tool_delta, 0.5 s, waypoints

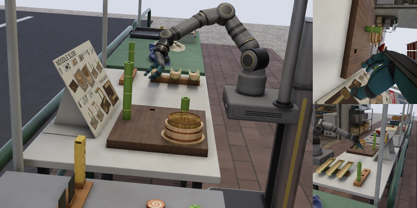R -3 453 1715, -65 70 -30, 43 1 -90, 49, tips 12 9 104, 18 70 105, 4 70 105. Base. Camera 582, 2 32 95, 100 -6 0

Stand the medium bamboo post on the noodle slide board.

R516286482553501553500t500500500i499500500m500500500
